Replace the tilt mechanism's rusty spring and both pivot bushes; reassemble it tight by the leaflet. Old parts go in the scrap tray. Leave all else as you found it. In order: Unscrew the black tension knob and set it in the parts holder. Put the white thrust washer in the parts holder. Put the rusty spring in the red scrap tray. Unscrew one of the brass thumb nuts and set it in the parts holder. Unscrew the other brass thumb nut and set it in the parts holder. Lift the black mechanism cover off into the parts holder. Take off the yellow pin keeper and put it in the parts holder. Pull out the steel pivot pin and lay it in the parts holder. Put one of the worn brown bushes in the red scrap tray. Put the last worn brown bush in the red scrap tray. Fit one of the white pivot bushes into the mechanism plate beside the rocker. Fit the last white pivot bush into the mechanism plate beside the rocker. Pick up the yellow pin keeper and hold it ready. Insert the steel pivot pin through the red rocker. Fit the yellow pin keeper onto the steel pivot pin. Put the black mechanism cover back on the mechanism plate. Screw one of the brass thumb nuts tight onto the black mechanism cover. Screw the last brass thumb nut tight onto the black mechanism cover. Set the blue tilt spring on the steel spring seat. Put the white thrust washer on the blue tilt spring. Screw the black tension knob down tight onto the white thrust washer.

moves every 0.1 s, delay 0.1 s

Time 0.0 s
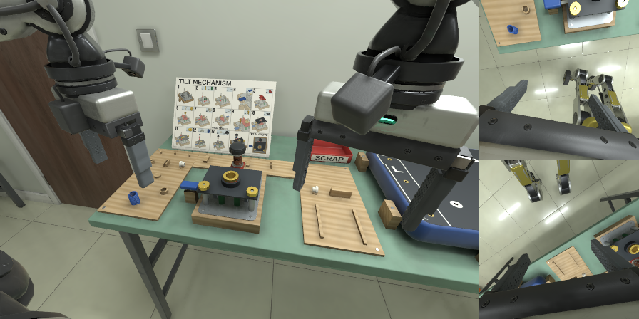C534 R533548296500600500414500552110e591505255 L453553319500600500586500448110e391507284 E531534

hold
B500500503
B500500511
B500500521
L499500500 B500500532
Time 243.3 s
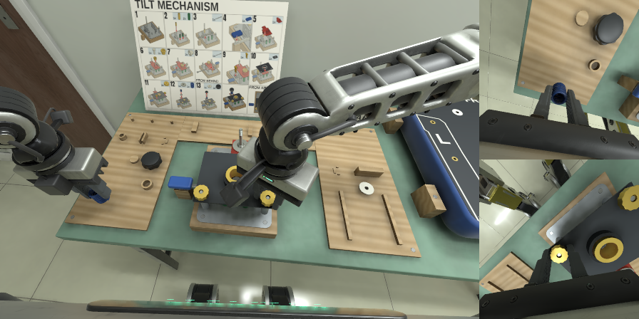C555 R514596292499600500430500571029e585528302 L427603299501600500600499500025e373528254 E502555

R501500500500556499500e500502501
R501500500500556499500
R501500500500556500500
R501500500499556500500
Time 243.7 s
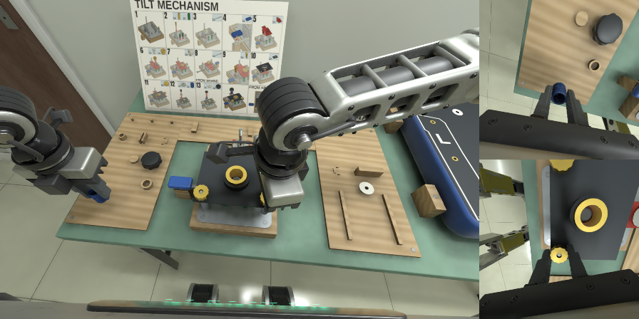C555 R514596292500600500504500600029e585530302 L427603299501600500600499500025e373528254 E502555

R501500500499556500500e500504499
R501500500499556500500 Le500501501
R501500500499556500500e500504499
R501500500499556500500
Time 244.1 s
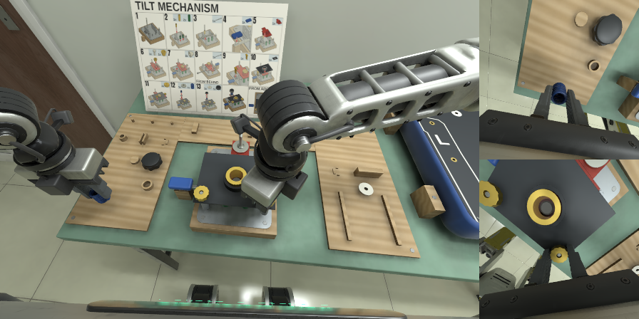C555 R514597292500600500576500565029e585533302 L427603299501600500600499500025e373528254 E502555

R501500500500556500500
R501500500500556500500e501503500
R501500500499557500500
R501500500499558500500
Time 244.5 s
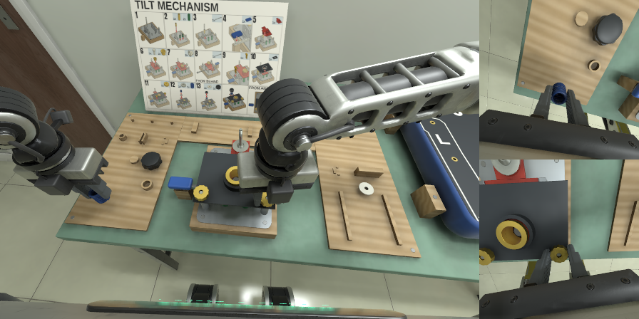C555 R514595292500600500599500488029e586533302 L427602298501600500600499500025e373528254 E502555

R501500500500557500500
R501500500500558499500
R501500500500554499500
R500501500500534500500
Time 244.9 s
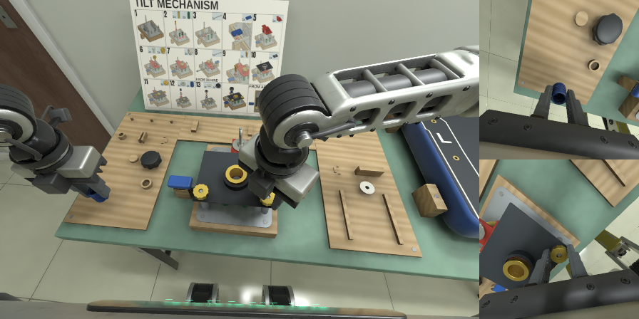C555 R514595292500600500561500421030e586536301 L427602299501600500600499500025e373528254 E502555

R500501500500514500500
hold
hold
R500500500500501500513
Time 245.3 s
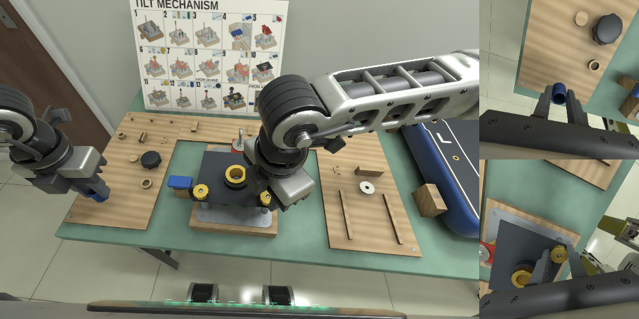C555 R514595292500600500551500414029e586537301 L427602299501600500600499500025e373528254 E502555

hold
hold
hold
R500497500 L504498502
R500492500 L511495505e504494514
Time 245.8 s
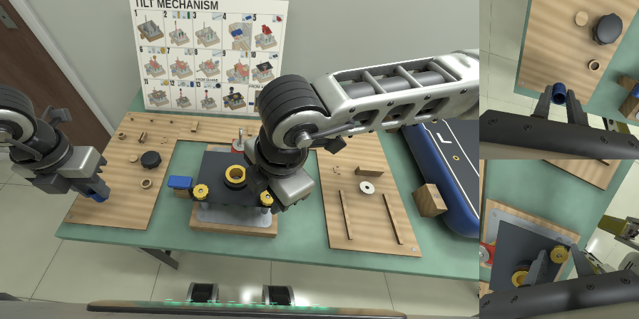C555 R514595292500600500550500413042e586537301 L427602299501600500600499500025e373528254 E502555

R506487501 L523490509e509490528
R515483504500499500500 L537485514e517487543
R528486507500498500508 L548481519e525485553
R541493511500498500500 L555478522e536483558
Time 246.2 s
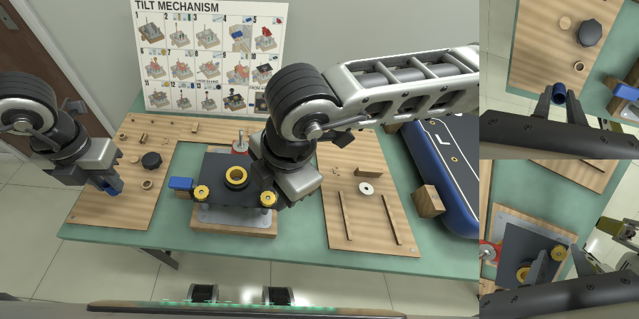C555 R519590294500600500551500414045e593533298 L439598303500600500600500500025e380524272 E502555

R551503513500498500500 L558477523
R556512514499497500500 L559476523
R558518515499497500500 L559476522
R558521516500497500500 L559476522
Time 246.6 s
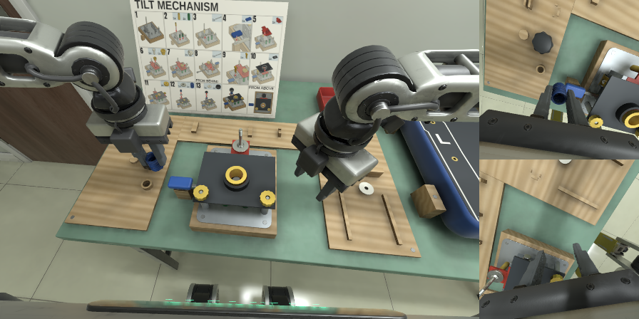C555 R540593299500600499554500416050e613534281 L464588313500600500600500500025e399517293 E502555

R558523515501497500500 L559477523e554485531
R557523515501497500500 L558478523
R553522513500497500500 L554482521
R545522511 L546490518
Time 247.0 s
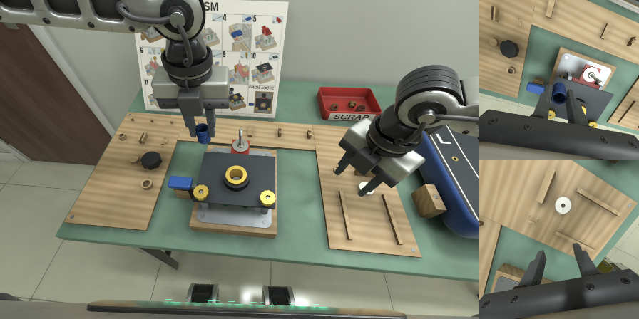C555 R565602306499600500557501418050e624535263 L489578323500600500600500500025e422512305 E502555

R532519508500498499500 L533499513
R518515505e503499494 L520504508
R508509503e501497499 L509504504
Re500500500
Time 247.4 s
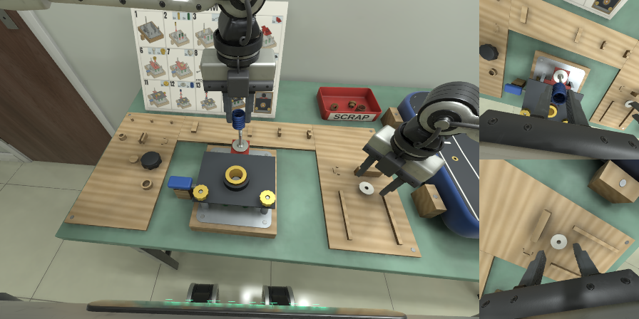C555 R577610309500600499559500420050e626535260 L501577328501600500600499500025e433513308 E502555

hold
hold
hold
hold
R500501500 L499501500
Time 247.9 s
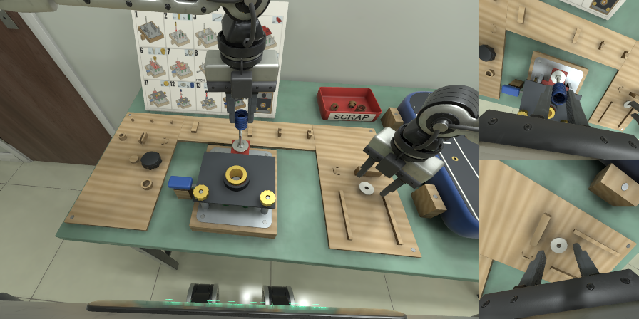C555 R577610309500600500559500420050e626535260 L502578328501600500600499500025e433513308 E502555

R500503500 L499503500
R500510500 L499508500
R500515500 L499513500
R500516500 L499518500
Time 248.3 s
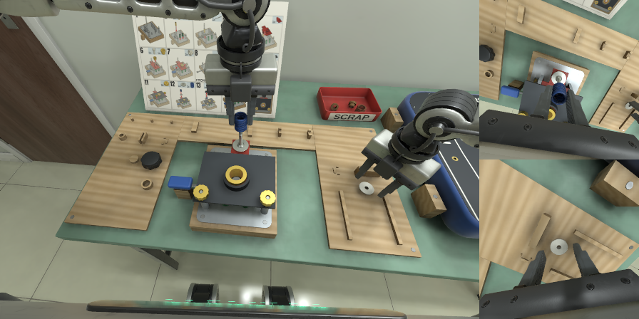C555 R577614309500600500559500420050e625536260 L501581328501600500600499500025e432515308 E502555

R500513500 L500521500
R500507500 L500522500
R500502500501500500460 L500521500
R500500500501500500460 L500517500
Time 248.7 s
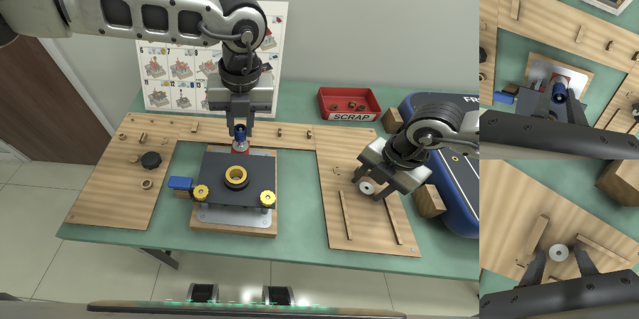C555 R577617309500600500559500420044e625538261 L501590328501600500600499500025e433520309 E502555

R500500500500500500460 L500512500
R500500500500500500490 L501506500
R500500500500500500490 L500502500
R500500500500500500490
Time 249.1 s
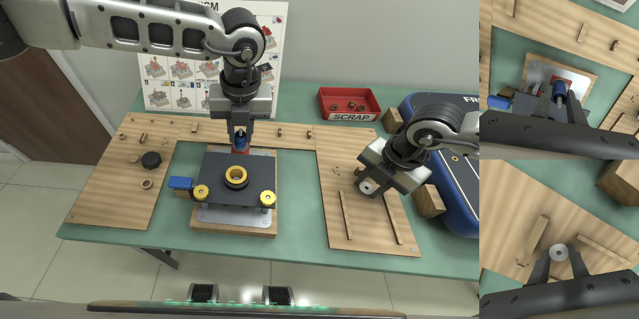C555 R577617309500600500559500420032e625538261 L501593328501600500600499500025e433521309 E502555

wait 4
L500502500500500500513
hold
hold
hold
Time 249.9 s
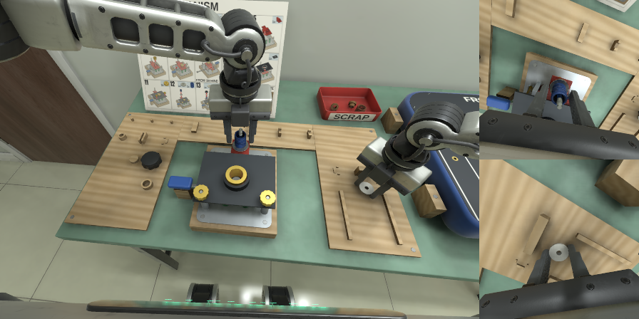C555 R577617309500600500559500420032e625538261 L501594328501600500600499500038e433522309 E502555

L500496500
L500491500
L500483500500499500500e499486498
L499475500500497500500e497483497
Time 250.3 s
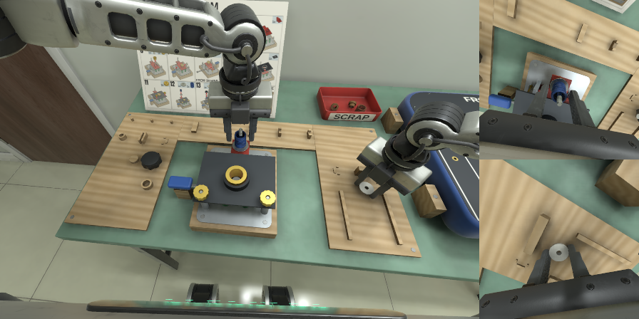C555 R577617309500600500559500420032e625538261 L501590328501600500600499501038e433519309 E502555

L495472500500491500532
L490475500500482500500
L484483500500471500500
L478492500500460500500
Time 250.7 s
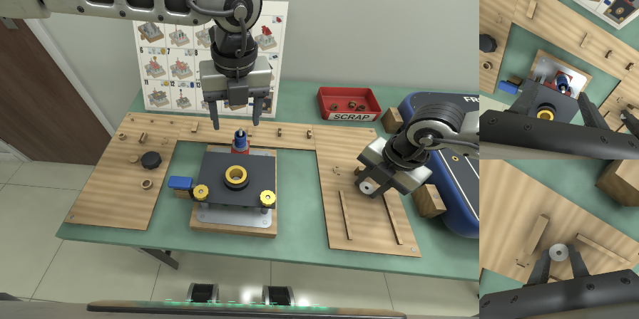C555 R577617309500600500559500420032e625538261 L497579328501600501596499527070e429513307 E502555

L474499500499454500500
L473502501499452500500e479494492
R500497500 L474506501500451500500e481494492
R500491500 L475508500500451500500
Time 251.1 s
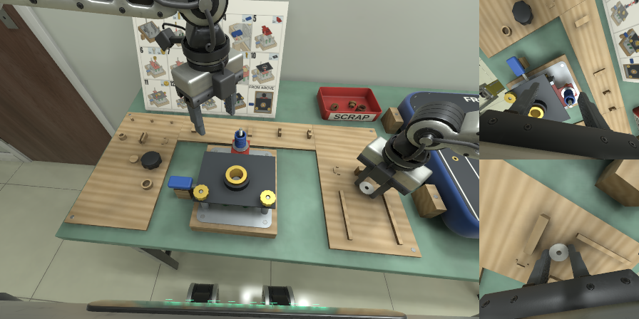C555 R577617309500600500559500420032e625537261 L486580328501600500557499582070e419511303 E502555

R496483501 L475510500500451500500
R489476503 L475511500500451500500
R476471506 L476511500500451500500
R461470510e487493530 L476512501500450500500e486499492
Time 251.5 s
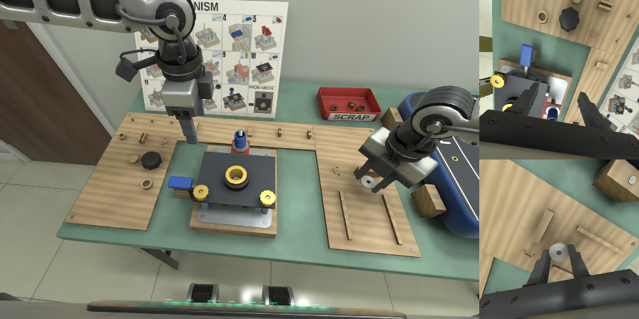C555 R572607310500600500559500420032e624536263 L475585328501600501488499599070e411511300 E502555

R450472512 L476513500499450500500
R444474514 L476513500500451500500
R441475514 L477515500500451500500
R440475515 L478515501500451500500
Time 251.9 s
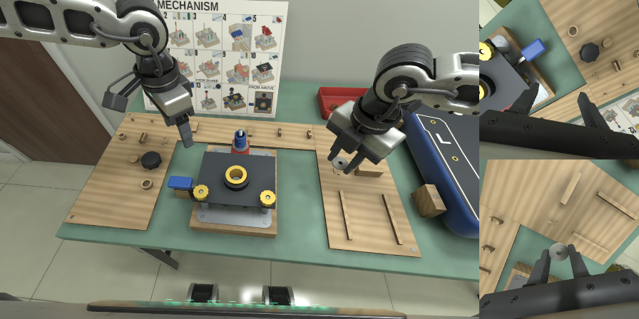C555 R549596316500600500559500420032e612533282 L465590328501600501424500565070e405512296 E502555

R441475515e456490542 L478516500500451500500e489503493
R441474515e452487538 L478515500500451500500e490502493
R440476514e450488533 L478515500500451500500
R440478514 L478516501500451500500
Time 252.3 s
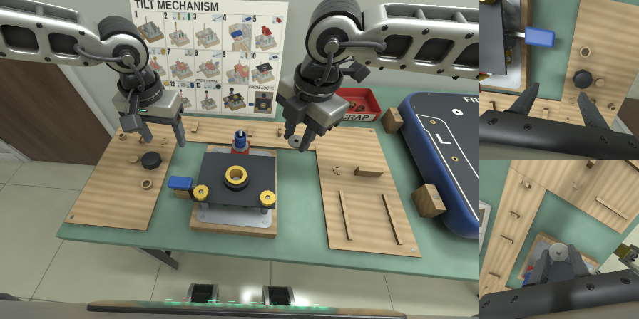C555 R523585322500600500559500420032e592529299 L456597328501600500400501498070e400514293 E502555

R445483513 L478516500500451501500
R453491511 L479515500500451500500e488513492
R466499508 L480515500500454500500e488516492
R480505505 L482516500500460500500
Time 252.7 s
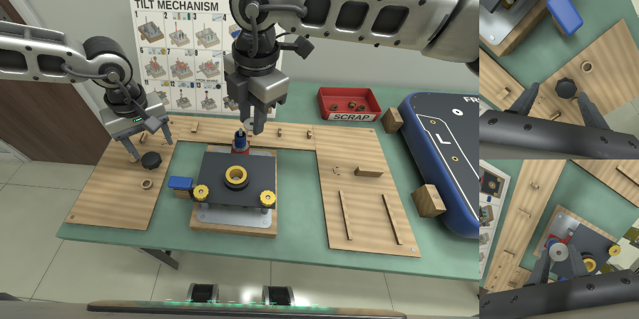C555 R503580327500600500559500420032e572527306 L447604328500600500425500433070e394519289 E502555

R491506503 L486514500500470500500
L492511500500482500500
L496507500500491500500
hold
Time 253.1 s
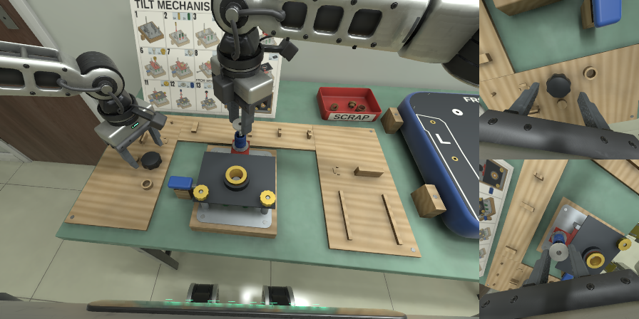C555 R501582328500600500559500420032e570528306 L443609329501600500450500414070e392522288 E502555

hold
hold
R501501500 L501501501
R501502500 L502504501
R500506500 L502510501
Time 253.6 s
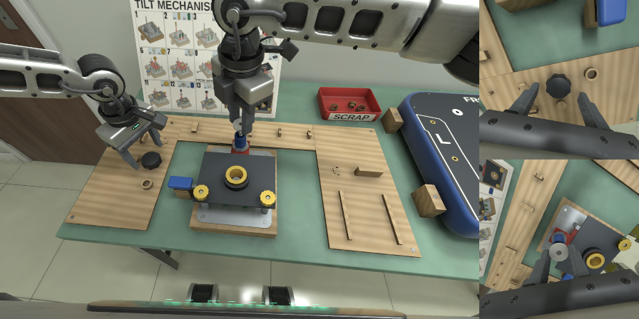C555 R501582328500600500559500420032e570528306 L443610329500600500450500413070e393522288 E502555

R500509500 L501515501
R500512500 L500516500
R500513499 L500513500
R500511500 L500507500
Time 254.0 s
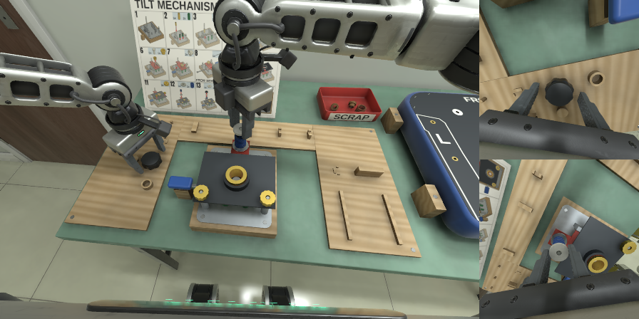C555 R501587327500600500559500420032e570530306 L443616329500600500450500413070e394525290 E502555

R500507500
R500504500
hold
L500500500500500500460
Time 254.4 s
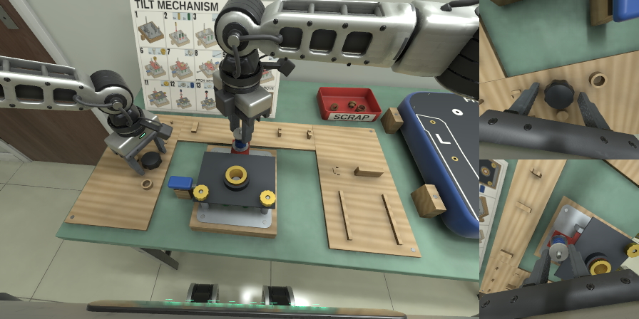C555 R501589328500600500559500420032e570531306 L443617329500600500450500413070e394525290 E502555

L500500500500500500460
L500500500500500500460
L500500500500500500490
L500500500500500500490
L500500500500500500490
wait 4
R500501500500500500513
hold
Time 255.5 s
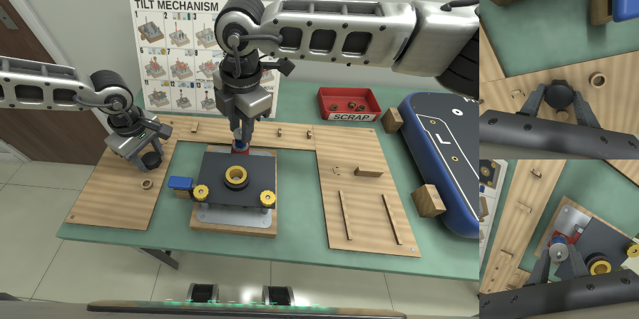C555 R501589328500600500559500420032e570531306 L443617329500600500450500413050e394525290 E502555

hold
hold
R500497500 L500497500
R500492500 L500492500
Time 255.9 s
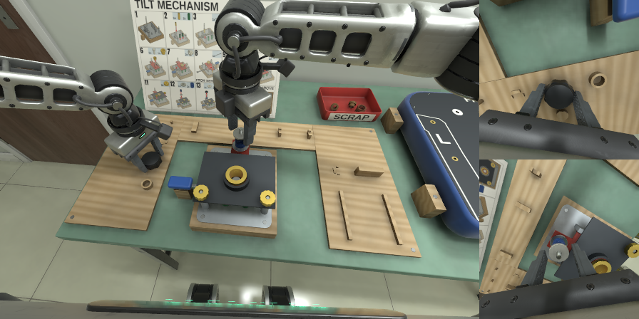C555 R501589327500600500559500420045e570531306 L443616329500600500450500413050e394525290 E502555

R504485500 L504483501500499500500
R511480499 L510474500500498500500
R523481498 L521467499500497501500e508481505
R537487496 L533464499500495501500
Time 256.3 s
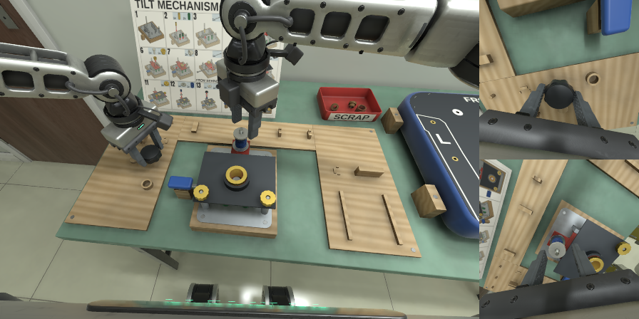C555 R506581327500600500559500420045e575527305 L448606329500600501452501412050e395520290 E502555

R549495496 L543463499499493500500
R557501495 L550464499500492500500
R561505494 L553466499500492500500
R562506494 L555467500500492500500
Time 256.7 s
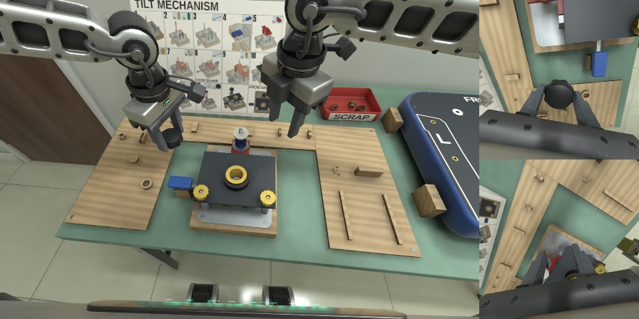C555 R529581325500600500559501420045e596528296 L468590328500600500462500407050e407512298 E502555

R561507494 L556471499500491499500e543483517
R561507494 L557475499500491499500e546484515
R559506494 L553482499500492500500
R554506495 L546491499500494500500
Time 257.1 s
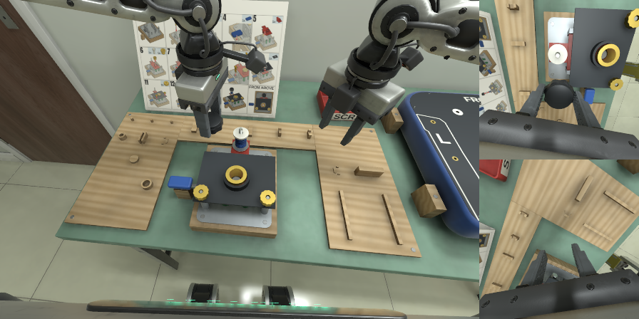C555 R555584322499600500559501420045e614529280 L492580328500600500474500403050e426506304 E502555

R544505496 L533501499500496499500
R530503497 L519506500500497499500
R516501498 L508505501
R506500500 L502503500
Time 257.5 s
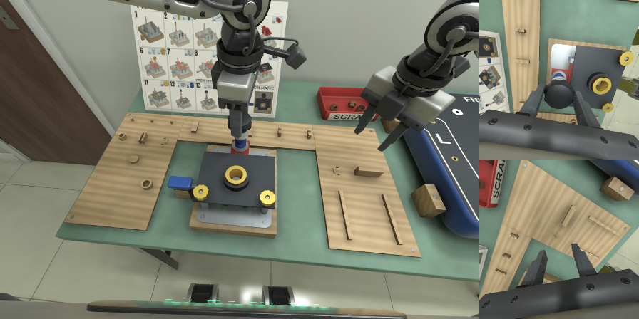C555 R569585321500600500560501420045e621530270 L501581328500600500479500402050e435507307 E502555

L500501500
R500500500
hold
L500500500500497500500
L499501500500491500500
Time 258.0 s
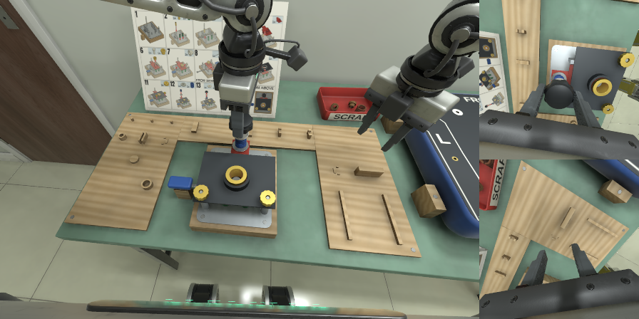C555 R570585321500600500559500420045e621530270 L502581328500600500479500402050e435508307 E502555

L499503500500488500500
L500506500500489500500
L500508500500493500500
L500507500
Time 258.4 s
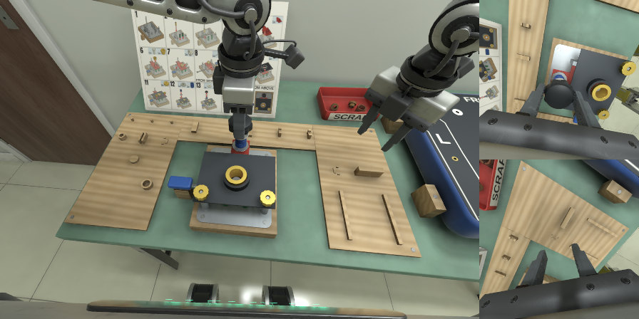C555 R570585321500600500559500420045e621530270 L501583328500600500495500400050e435508307 E502555

L500504500500511500500
L500502500501533500500
L500502500500550500500
L500502500500556500500
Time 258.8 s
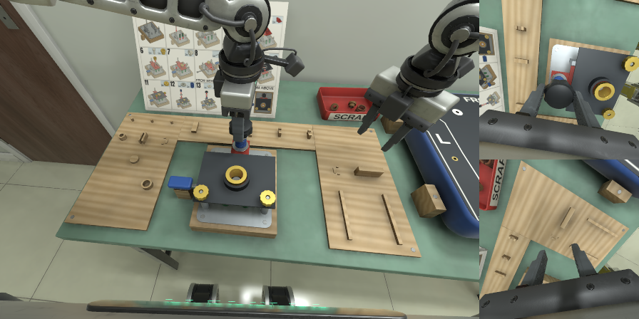C555 R570585321500600500559500420045e621530270 L501584328500600500465500406050e435510307 E502555

L500502500500556500500
L500502500500556500500
L500502500500557500500
L500502500500557500500
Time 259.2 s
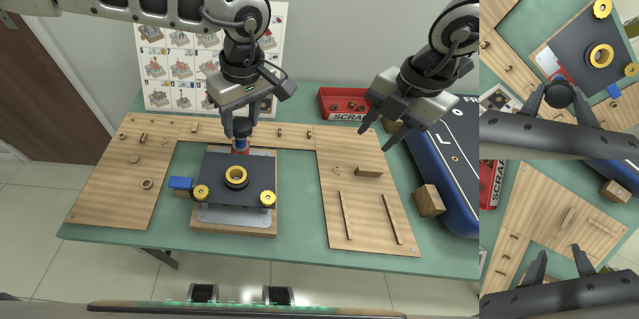C555 R570585321500600500559500420045e621530270 L501584328500600500408500462050e434514308 E502555

L500502500500556500500e500505501
L500502500500556500500
L500502500500557500500
L500502500500557500500
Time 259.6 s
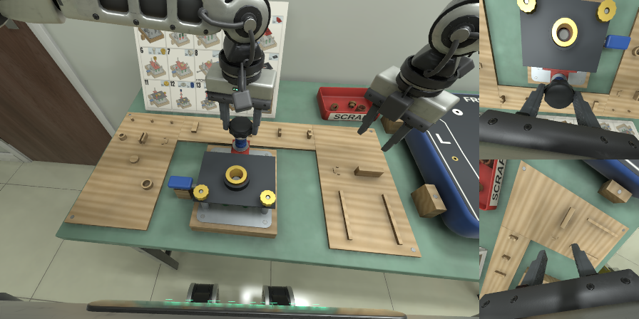C555 R570585321500600500559500420045e621530270 L501584328500600500409500542050e433516308 E502555

L500502500500556500500
L500502500500556500500
L500502500500557500500
L500502500500557500500e502503501
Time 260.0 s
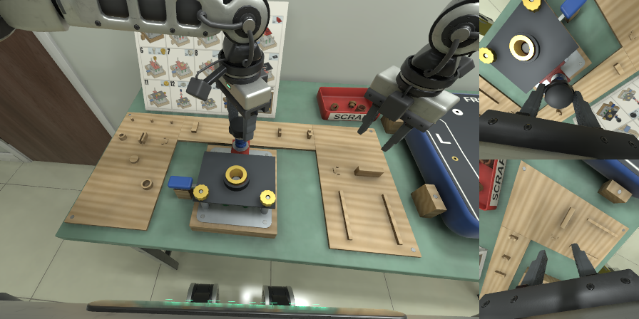C555 R570585321500600500559500420045e621530270 L501584328500600500469500595050e432518309 E502555

L500502500500556500500
L500502500500556500500
L500502500500557501500
L500502500500557501500
